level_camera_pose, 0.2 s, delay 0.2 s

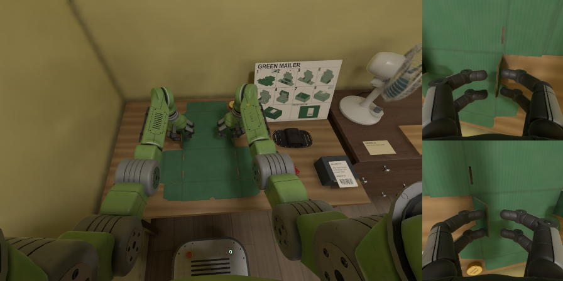R 83 729 512, -19 98 -1, -98 -19 -6, 24, tips 18 -20 132, 18 20 130, -18 21 130, -18 -21 131. L -131 727 499, 19 98 2, -98 19 -6, 21, tips 18 21 135, 18 -16 126, -18 -15 126, -18 22 134. Base. Camera 798, 0 84 54, 100 0 0
R521682378481598499402481494024t500500500i500500500m500500500r500500500 L467682375519598502402519494021t500500500i500500500m500500500r500500500 B500500500

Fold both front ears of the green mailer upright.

R535680368482598498402482494024t500500499r500501499 L454679363518598500402518493025t500500496i500496503m500495504r500499497
